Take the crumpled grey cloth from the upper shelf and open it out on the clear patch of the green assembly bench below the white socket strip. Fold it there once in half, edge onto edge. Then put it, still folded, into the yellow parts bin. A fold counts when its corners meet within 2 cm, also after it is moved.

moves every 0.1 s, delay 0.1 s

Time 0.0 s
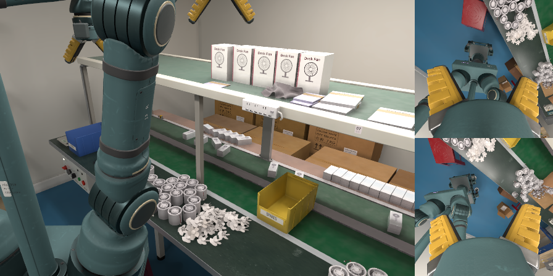C524 R508508426500600500600500502087e476504361 L419535457500600500600500503087e361504398

hold
R500497500 L500497500
R500490500e500491500 L500491500e500491500
R500484500e499482499 L500484500e500482500
R500483500e499480498 L500482500e499480500
R500488499e500486499 L500488500e500486500
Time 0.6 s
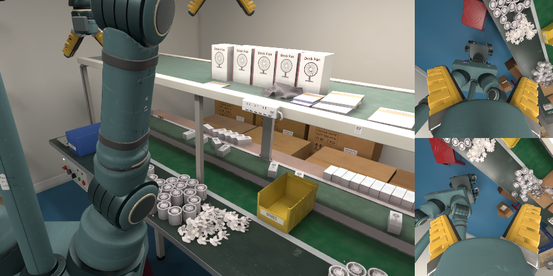C524 R508503426500600500600500502087e476498361 L419529457500600500600500503087e361499398

L500495500
hold
L500500500
hold
hold
hold
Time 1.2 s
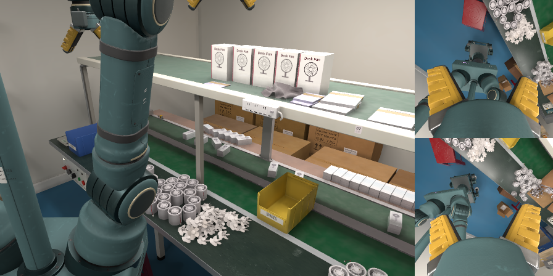C524 R508501426500600500600500502087e476497361 L419528457500600500600500503087e361497398

hold
R507508514501502500500
R514516528502505500500
R521523539503507499500
R523525543504507499500
R523527544505507499500
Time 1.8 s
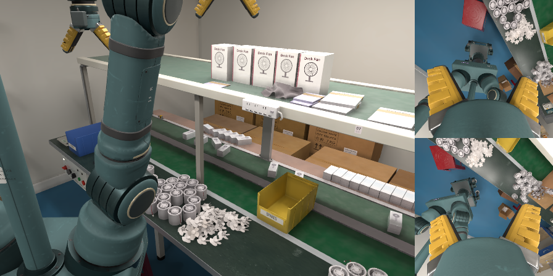C524 R514508438501600503600499495087e481497369 L419528457500600500600500503087e362497398

R522527544505507499500
R522526544504508499500
R523526545504508499500
R523526545505507499500
R522526544505507499500
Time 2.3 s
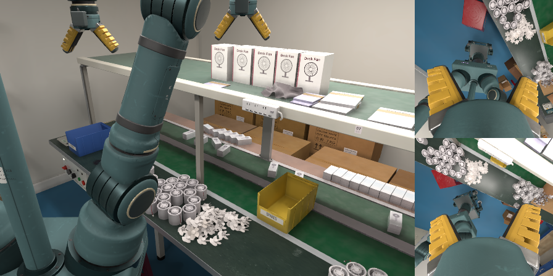C524 R526522461503599510598499482087e491501385 L419528457500600500600500503087e361497398

R523526544504508499500
R523526544504508499500
R523527545505507499500
R522526543505507499500
R518521536504506499500
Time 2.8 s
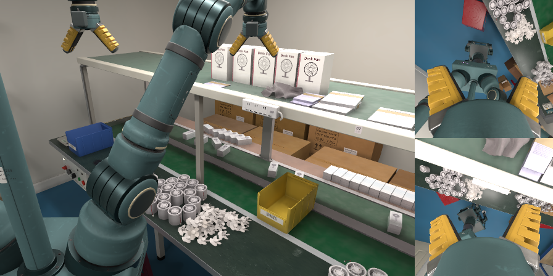C524 R538536484506599516595500469087e501510404 L419528457500600500600500503087e361497398

R514516528503505499500
R508508515
hold
hold
hold
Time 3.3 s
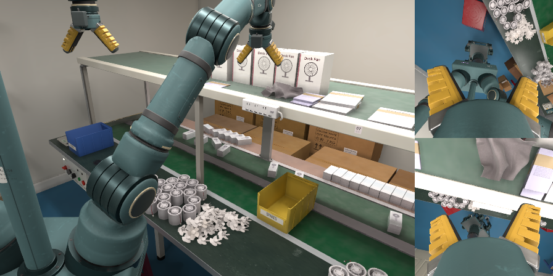C524 R543542494507598519593500463087e503515411 L419528457500600500600500503087e361497398

R505509513501500499460
R512518526502501498460
R516526535502501497460
R517528539503501497500
R517530539503501497466
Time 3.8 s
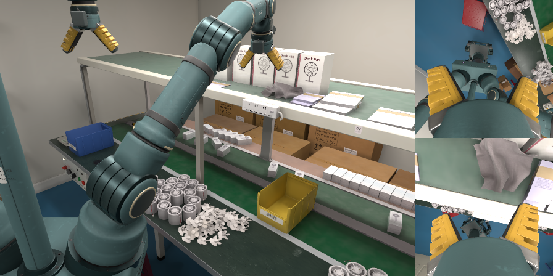C524 R547550505510597521593499462067e506524423 L419528457500600500600500503087e361497398

R517530537503501497500
R514528529503500497500
R510526520502500498500
R506521511
R503519506
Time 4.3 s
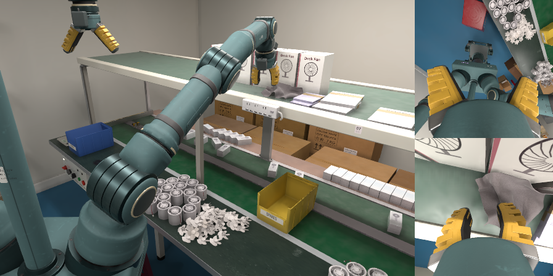C524 R554564520514596525592497461044e507539437 L419528457500600500600500503087e362497398

R501516503
R501512502
R501505501
hold
hold
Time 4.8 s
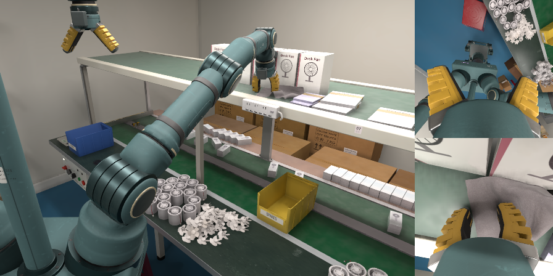C524 R555570522514596525592497461044e508540436 L419528457500600500600500503087e361497398

hold
R500501500
R500502501
hold
R500503501
hold
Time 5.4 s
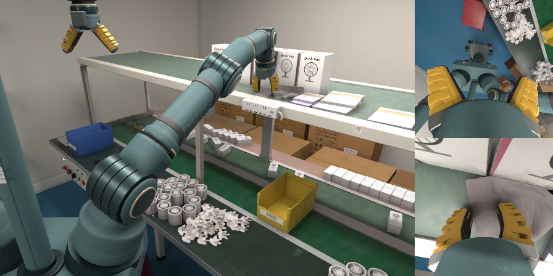C524 R555570522514596526592497461044e508540436 L419528457500600500600500503087e361497398

hold
R501503500500500500460
R501503500500500500460
R501503501500500499460
hold
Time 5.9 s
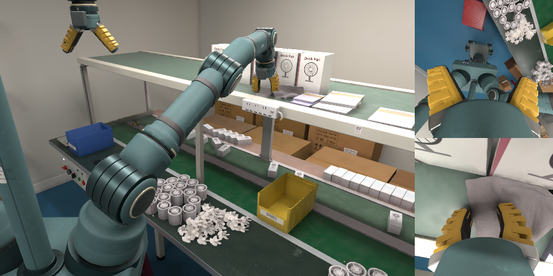C524 R554570522514595526592497461043e508539436 L419528457500600500600500503087e361497398

R501503500499500499460
R503503500499500500490
R503503500499500500495
hold
hold
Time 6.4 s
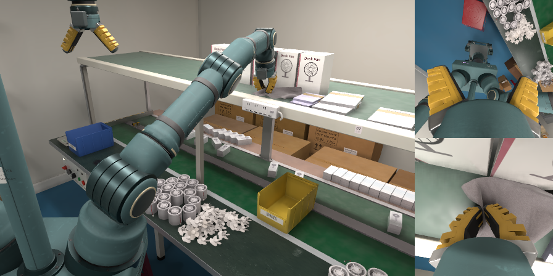C524 R555570521514596525592497461014e508540436 L419528457500600500600500503087e362497398

R498504502500500500500
hold
hold
hold
hold
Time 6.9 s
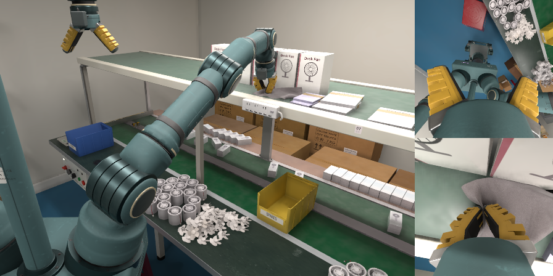C524 R554571522514596526592497461000e508540436 L419528457500600500600500503087e361497398

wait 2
R501492495500501500500
R500480490
R499470486500502500500
R497465483500503500500
R496464480500505501500
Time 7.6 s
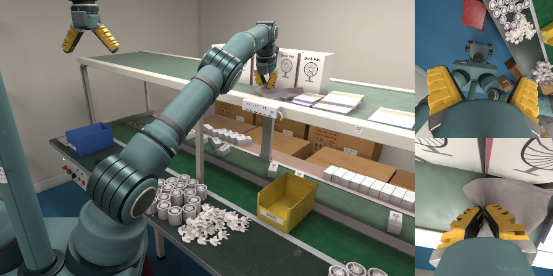C524 R554562517515596525591497459001e507534432 L419528457500600500600500503087e362497398

R494463477500508501500
R492463472499512502500
R489462468499515502500
R487467465499516502500
R485470461500515502500
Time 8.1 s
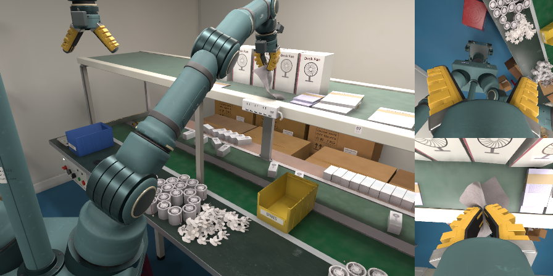C524 R550543503517596522581499442001e503520420 L419528457500600500600500503087e362497398

R483480458500510502500
R481488455499506501500
R480496454499503501500
R480500455
R479502455
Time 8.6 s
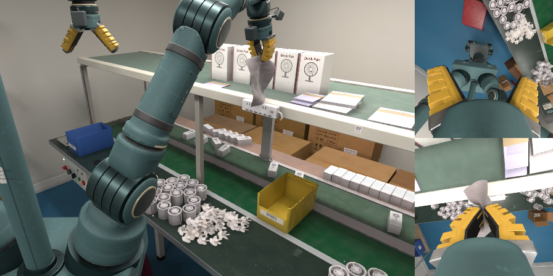C524 R541535480518597519572500431001e496504394 L419528457500600500600500503087e362497398

R479502455
R482502462
R487502472
R494501486
R498501496
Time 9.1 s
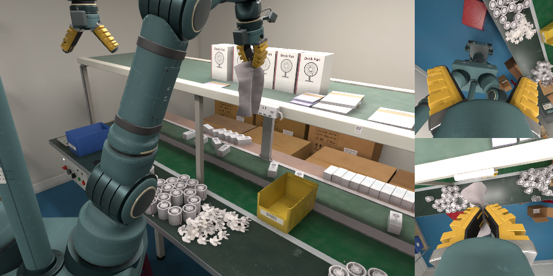C524 R532536461518597519573500431001e488499375 L419528457500600500600500503087e362497398

hold
hold
R500499500
hold
hold
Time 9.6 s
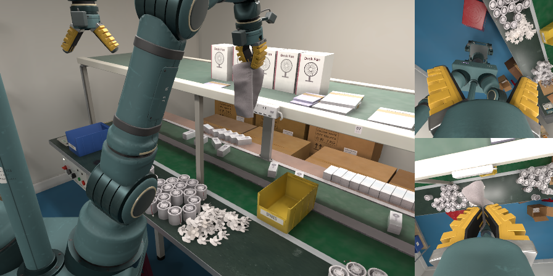C524 R532536460517597519573500431001e488499376 L419528457500600500600500503087e361497398

hold
R500502500 L500501500
R500505500e499505500 L500505500e500505500
R500511500e499511500 L500511500e500511500
R501517500e499518500 L500517500e500518500
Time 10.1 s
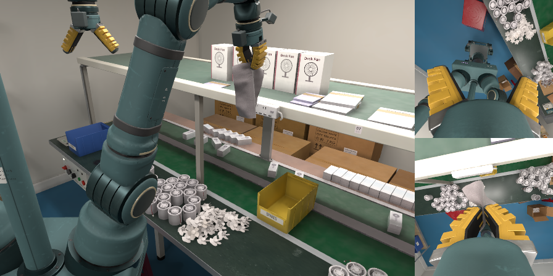C524 R532538460517597519573500431001e487501376 L419530457500600500600500503087e361499398

R500521500e500521500 L500521500e500521500
R500525500e500522499 L500526500e499522500
R500526500e500521499 L500526500e499521500
R500524500e499521500 L500524500e499521500
R500522500e499521500 L500522500e500521500
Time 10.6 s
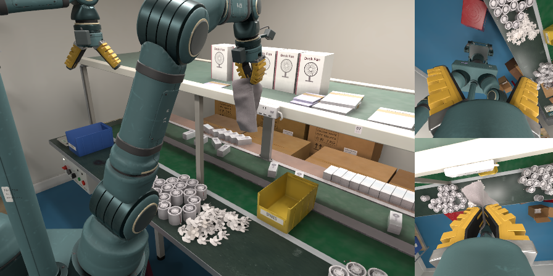C524 R532550460518597519573500431001e487512376 L419542457500600500600500503087e361511398

R500521500e500521500 L500521500e500521500
R500520500e500522500 L500520500e500521500
R500521500e500522500 L500521500e500522500
R500522500e500522500 L500522500e500522500
R500522500e500521499 L500522500e500521500
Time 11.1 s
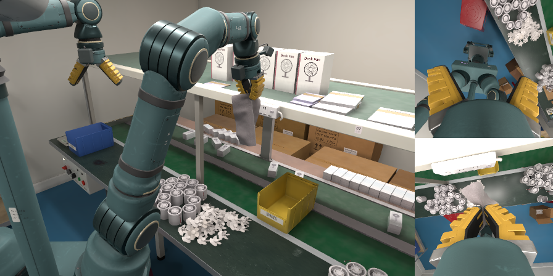C524 R532561460517597519573500431001e487523376 L419553457500600500600500503087e361522398

R500520500e500521500 L500520500e500521500
R500520500e500521500 L500519500e500521500
R500520500e500521500 L500520500e500521500
R500521500e500521500 L500521500e500521500
R500521500e500522500 L500522500e500522500
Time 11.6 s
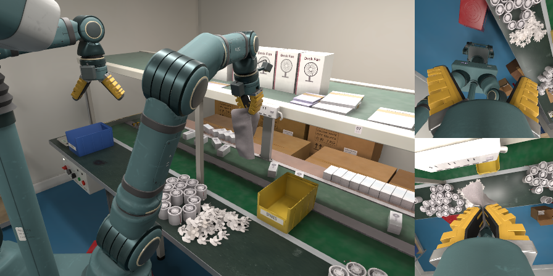C524 R532572460517597519573500431001e487534376 L419564457500600500600500503087e361533398

R500521500e500522500 L500521500e500522500
R500521500e500521500 L500521500e500521500
R500520500e500521500 L500519500e500521500
R500516500e500521500 L500515500e501521500
R500510500e500516500 L500510500e501516500
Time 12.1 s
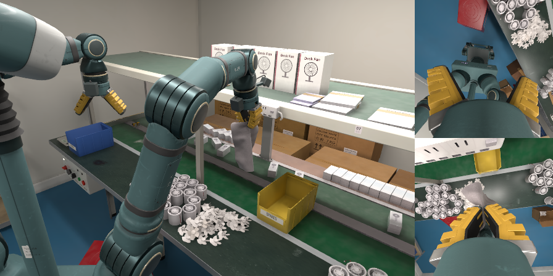C524 R532583460517597519573500431001e487545376 L419575457500600500600500503087e361544398

hold
hold
hold
hold
hold
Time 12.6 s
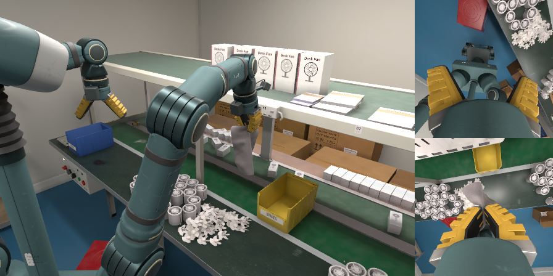C524 R532585460517597519573500431001e487547376 L419577457500600500600500503087e362546398

hold
R500518500
R500537500
R501550499
R501555498
R500557499
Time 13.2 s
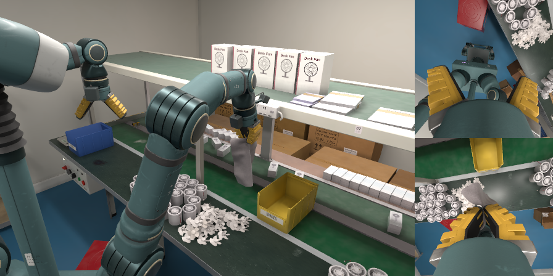C524 R533600460517597518573500431001e488547375 L419577457500600500600500503087e362546398

R500559499
R500557499500501499500
R500557499
R500556499
R501557499
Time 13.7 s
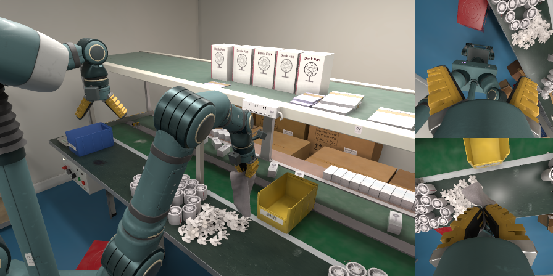C524 R533631460519597518572499431001e492549382 L419577457500600500600500503087e362546398

R501556499501500501500
R502555498502500502500
R504551495505500504500
R507546492508500507500
R512536487509500510500
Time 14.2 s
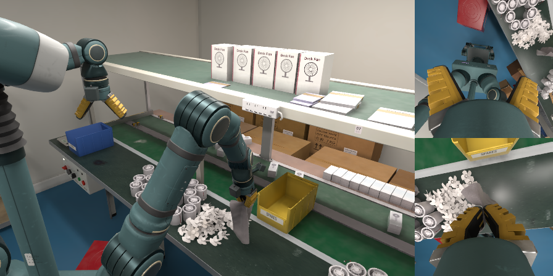C524 R534660459514596523572506431001e501555393 L419577457500600500600500503087e361546398

R516528484509500510500
R520523482510500510500
R520522481510499511500
R521522480510499511500e530520485 L500500500
R521523480510499511500
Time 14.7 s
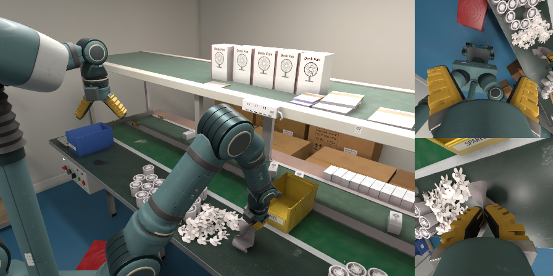C524 R543674450495592538569531434001e515564388 L419577457500600500600500503087e361546398

R521522481510499511500
R520521481510499511500
R519520482510499512500
R518519483509499512500
R517518484508498511500
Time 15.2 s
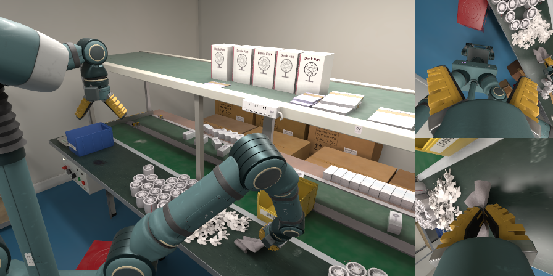C524 R553685440476581553560555443001e530578379 L419577457500600500600500503087e361546398

R517518483508498511500
R515517485507499510500
R512513488505499508500
R507508493503499504500
hold
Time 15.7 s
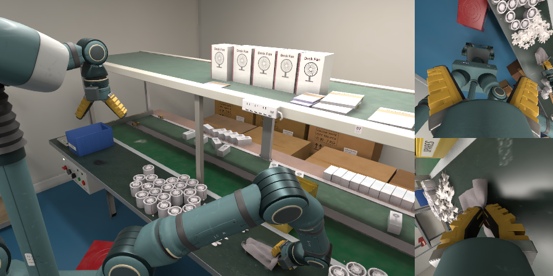C524 R561693433462569561551571451001e539592374 L419577457500600500600500503087e361546398

hold
R500500500500500500500
R500500500
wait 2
R500499500500500500531
R500498500
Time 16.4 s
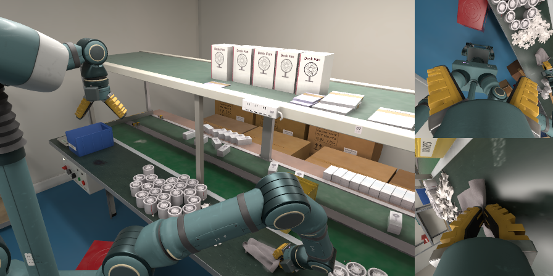C524 R561693432461569562551572452001e539592374 L419577457500600500600500503087e361546398

R501496500
R502495499499500500500
R504492497496500497500
R505489495491499494500
R504487493487499492500
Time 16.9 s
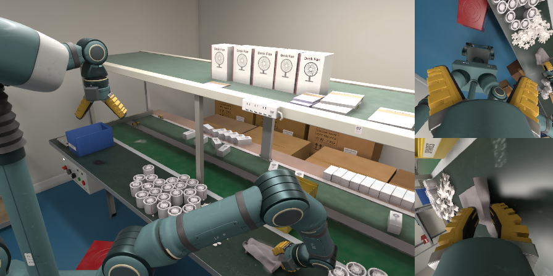C524 R563691432463572559553568449032e536587376 L419577457500600500600500503087e361546398

R502486493486498491500
R500486493485498490500
R499487493485499490500
R498487494485499490500
R497488493485498491500
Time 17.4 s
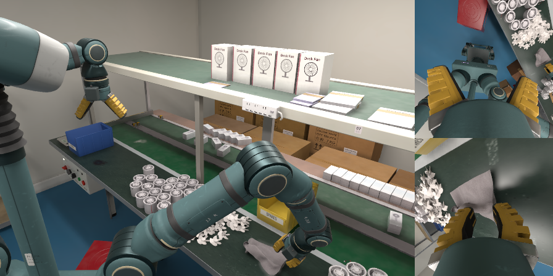C524 R563683428476590537564543436032e526574383 L419577457500600500600500503087e361546398

R497488493485498491500
R498488494485499490500
R497487494485499490500
R497487494486498490500
R498489494488498492500
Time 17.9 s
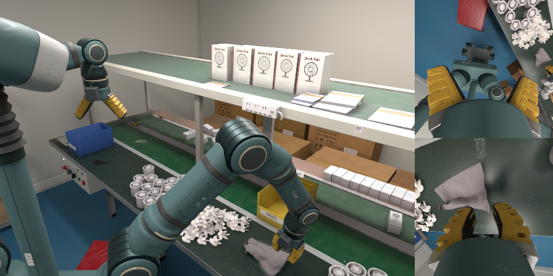C524 R562677424493599511571513431032e516565389 L419577457500600500600500503087e361546398

R499492496491499494500
R500496498494500497500
hold
R500500500500500500500
hold
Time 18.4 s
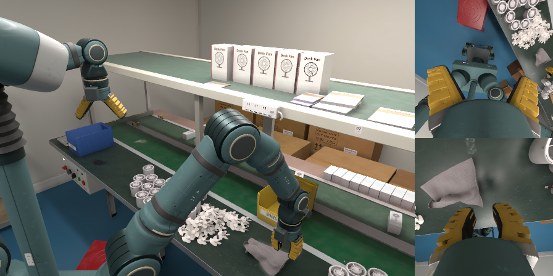C524 R562674423500600500572500431032e514563391 L419577457500600500600500503087e361546398

hold
R498502503500494500511
R496503506500488500500
R494504508500484500500
R494504509500482500500
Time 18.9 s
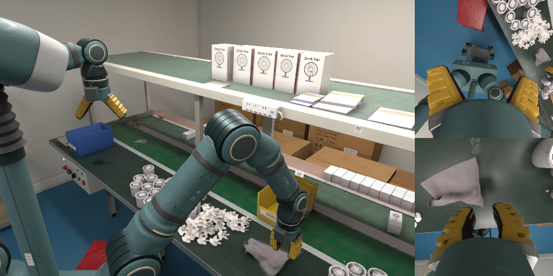C524 R560675424500600500579500439045e514564391 L419577457500600500600500503087e361546398

R493505510500481500500
R493505510500481500500
R493505510500481500500
R494504509500481500500
R494504509500481500500
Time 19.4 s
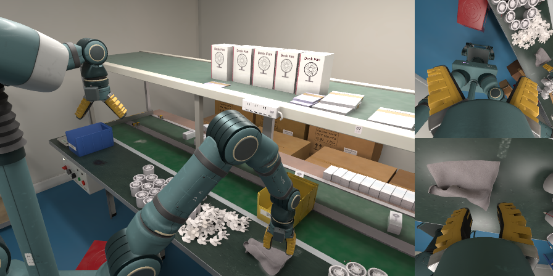C524 R557677429500600500595500470045e515565393 L419577457500600500600500503087e361546398

R494504509500482500500
R494505509500482500500
R494505510500481500500
R494505510500480500500
R494504510500481500500
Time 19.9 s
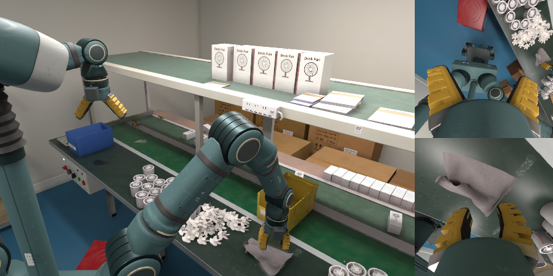C524 R554680434500600500600500504045e516566394 L419577457500600500600500503087e361546398

R493504509500481500500
R493504509500482500500
R494505509500481500500
R494504510500481500500
R494504509500481499500
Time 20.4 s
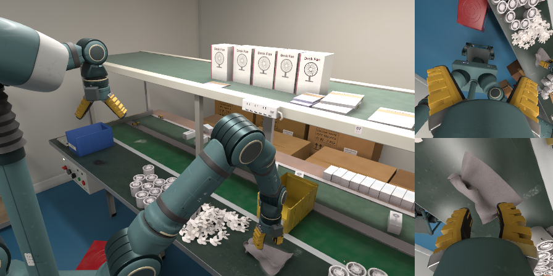C524 R550682439500600500593500538045e518568396 L419577457500600500600500503087e361546398

R493504509500481500500
R493505509500481500500e505506501
R495505509500482500500
R495504508500485500500
R496502506500489500500
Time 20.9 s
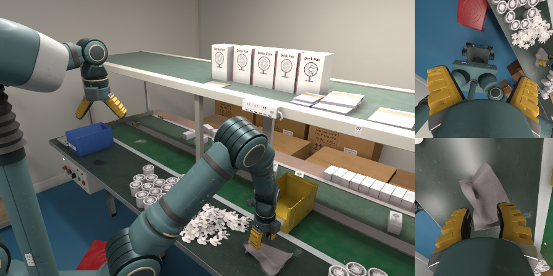C524 R547684444500600500575500567045e520571398 L419577457500600500600500503087e361546398

R498501503500494500500
hold
hold
hold
R499506500
R499512500
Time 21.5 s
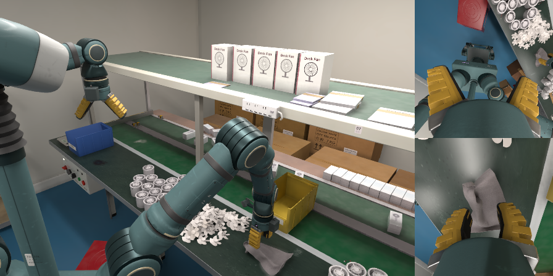C524 R546685445500600500569500572045e520571398 L419577457500600500600500503087e362546398

R499516500
R500517500
R499518499500499500500
R499518499
R499515500
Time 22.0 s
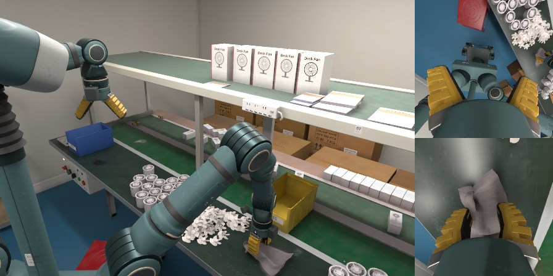C524 R546693445500600500569500573045e524576402 L419577457500600500600500503087e361546398

R500511500
R500506500
R499502500500500500497
hold
hold
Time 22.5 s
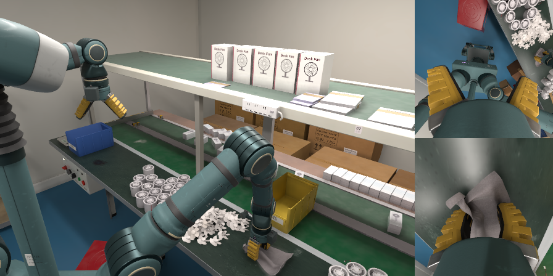C524 R545697445500600500569500573045e525578403 L419577457500600500600500503087e361546398

hold
hold
hold
hold
R501502500500500500517
R501504500
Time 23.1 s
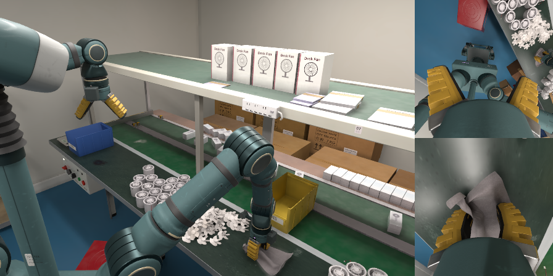C524 R545697445500600500569500573044e525578403 L419577457500600500600500503087e362546398

hold
hold
hold
hold
hold
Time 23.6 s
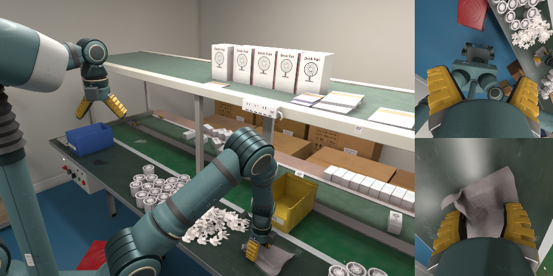C524 R546698445500600500569500573061e525579403 L419577457500600500600500503087e361546398

hold
R499504499500500500525
R499506499
R500508499
R500510499
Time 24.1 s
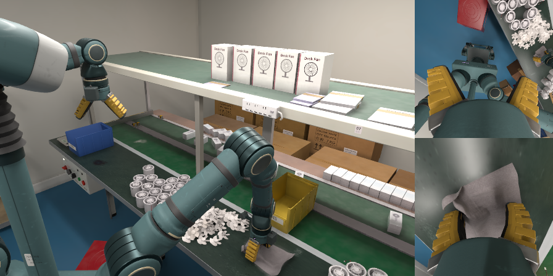C524 R545699445500600500569500572085e525580404 L419577457500600500600500503087e361546398

R500505500
hold
hold
R500501500
hold
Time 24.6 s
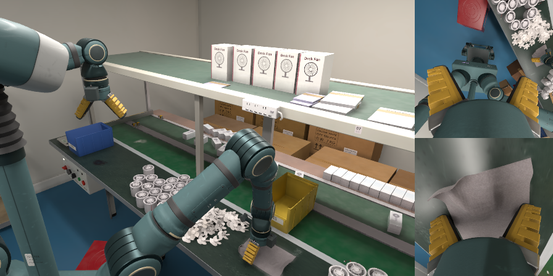C524 R545701445501600500569499572087e526580404 L419577457500600500600500503087e361546398

hold
R500491500
R500480500500501501500
R499472499500505500500
R498472498500510500500
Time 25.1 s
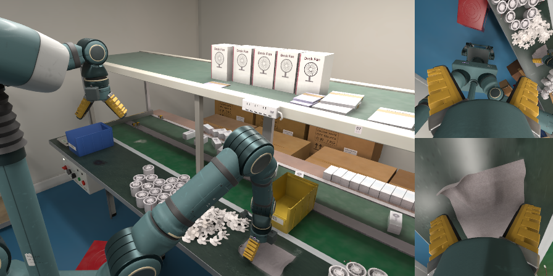C524 R545694444500600500571500570087e523576401 L419577457500600500600500503087e362546398

R498476497500514500500
R498482496499517501500
R497486496499517501500
R497488497500517500500
R497488496500517500500
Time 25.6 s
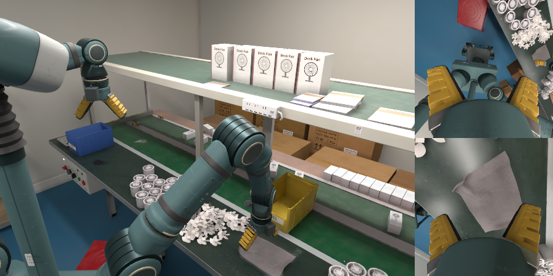C524 R544684443500600500588500547087e517569398 L419577457500600500600500503087e362546398

R497488496500517500500
R497488497500516500500
R497488497500517500500
R498487496500517500500
R498488496500516500500
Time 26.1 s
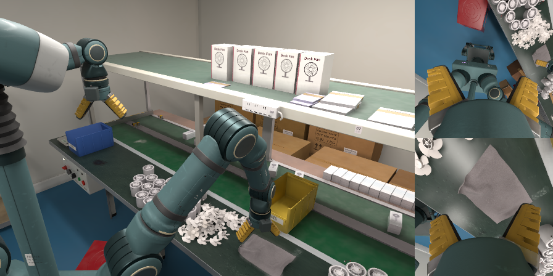C524 R542677441500600500598500518087e512564396 L419577457500600500600500503087e362546398

R498490497500514500500
R498493498500510500500
R499496499500506500500
hold
R500500500
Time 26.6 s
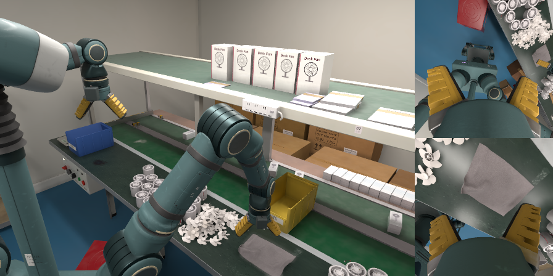C524 R542674440500600500600500502087e510561394 L419577457500600500600500503087e362546398

hold
R500501501500500500460
R499510504500500501460
R499521508500501502460
R499529511500502502500
R498532512500502502460
